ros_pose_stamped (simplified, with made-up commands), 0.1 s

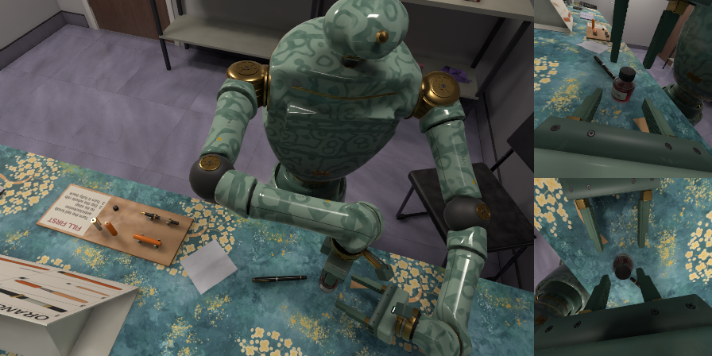R 523 1 859, 1 0 -100, 88 -47 1, 46. L 552 43 804, -54 -78 -32, -82 57 0, 70. Base. Camera 813 -162 1563, -62 0 -79, -4 100 3
right_pose: {position: {x: 0.5226, y: 0.0013, z: 0.8590}, orientation: {x: 0.856, y: 0.516, z: 0.003, w: 0.002}}
right_gripper: {position: 0.0458}
left_pose: {position: {x: 0.5520, y: 0.0431, z: 0.8042}, orientation: {x: 0.377, y: -0.719, z: 0.272, w: 0.517}}
left_gripper: {position: 0.0700}
base: {forward: 0.0000, left: 0.0000, turn_left: 0.000}

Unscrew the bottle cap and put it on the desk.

right_pose: {position: {x: 0.5224, y: 0.0016, z: 0.8566}, orientation: {x: 0.856, y: 0.516, z: 0.003, w: 0.002}}
left_pose: {position: {x: 0.5499, y: 0.0399, z: 0.8032}, orientation: {x: 0.377, y: -0.719, z: 0.272, w: 0.517}}
base: {forward: 0.0001, left: -0.0001, turn_left: 0.000}
